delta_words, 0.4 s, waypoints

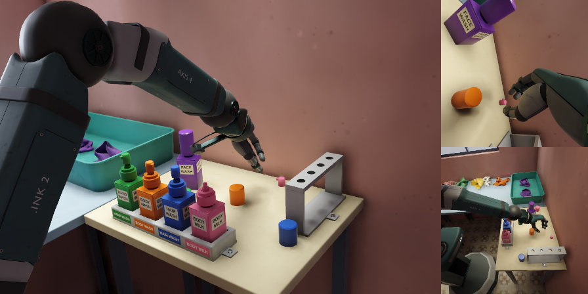R 60 381 885, 42 90 10, 6 -14 99, 27, tips 15 26 124, 24 68 125, 6 68 125. Base. Camera 1269, -3 35 93, 100 7 0

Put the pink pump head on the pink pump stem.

R right 56 down 53 away 48 tipaway 1 ccw 4 tipright 10 open 1t500500500i500501501m500500500 B500500500
